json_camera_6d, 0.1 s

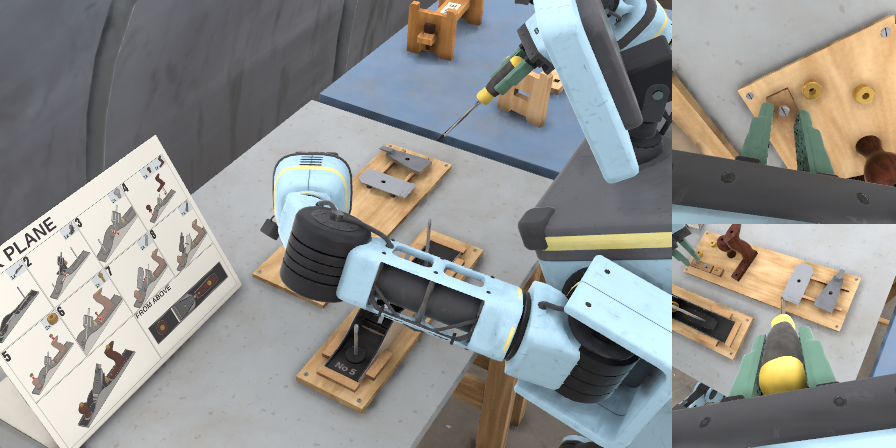R 295 -255 1519, -64 61 46, -4 -63 78, 29. L -31 84 1460, 0 78 63, -32 -59 74, 22. Base. Camera 1025, 0 -78 -63
{"right": {"position": [0.295, -0.255, 1.519], "rotation": [-0.766, -0.479, -0.428, -0.040, -0.630, 0.776], "gripper": 0.029}, "left": {"position": [-0.031, 0.084, 1.460], "rotation": [-0.947, 0.203, -0.250, -0.322, -0.593, 0.738], "gripper": 0.022}, "base": [0.000, 0.000, 0.000]}

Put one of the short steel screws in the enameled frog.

{"right": {"position": [0.295, -0.255, 1.519], "rotation": [-0.765, -0.480, -0.429, -0.040, -0.630, 0.776], "gripper": 0.000}, "left": {"position": [-0.031, 0.092, 1.466], "rotation": [-0.947, 0.201, -0.250, -0.321, -0.593, 0.738], "gripper": 0.022}, "base": [0.000, 0.000, 0.000]}
